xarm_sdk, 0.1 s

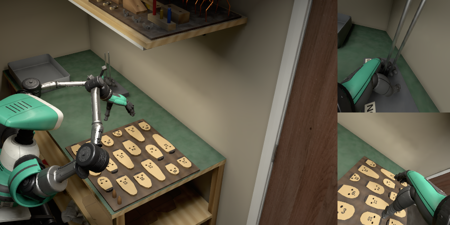R 542 -70 247, 0 0 -100, 100 0 0, 96, tips 15 -12 123, 21 106 124, 4 106 125, -13 107 122, -28 104 102. L 764 512 53, 81 1 -58, 3 -100 3, 29, tips 15 -24 125, 25 -68 125, 6 -69 125, -10 -38 63, -21 -39 60. Base. Camera -26 -1429 1248, 43 71 -56, 86 -50 3
right.set_servo_cartesian([541.6, -69.5, 246.9, -179.9, 0.1, 90.0])
right.set_gripper_position(850)
right.move_thumb(15.0, -12.0, 123.1)
right.move_index(21.1, 105.6, 124.2)
right.move_middle(4.0, 106.3, 125.3)
right.move_ring(-12.5, 106.7, 121.6)
right.move_little(-28.1, 104.3, 102.2)
left.set_servo_cartesian([764.2, 511.8, 52.8, 177.4, -54.4, 4.1])
left.set_gripper_position(259)
left.move_thumb(15.3, -24.2, 124.7)
left.move_index(24.9, -67.5, 125.0)
left.move_middle(6.3, -69.5, 125.1)
left.move_ring(-9.8, -38.4, 63.3)
left.move_little(-21.3, -39.1, 59.7)
base.move(0.0, 0.0, 0.0)

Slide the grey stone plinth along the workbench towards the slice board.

right.set_servo_cartesian([540.8, -71.0, 247.0, -180.0, 0.0, 90.0])
left.set_servo_cartesian([764.1, 500.6, 56.3, 180.1, -54.4, 1.1])
left.set_gripper_position(135)
left.move_thumb(15.4, -24.5, 124.0)
left.move_index(20.0, -45.9, 119.0)
left.move_middle(4.6, -55.5, 118.1)
left.move_ring(-12.0, -44.0, 71.8)
left.move_little(-20.8, -38.8, 59.9)
base.move(-0.1, -0.1, 0.0)
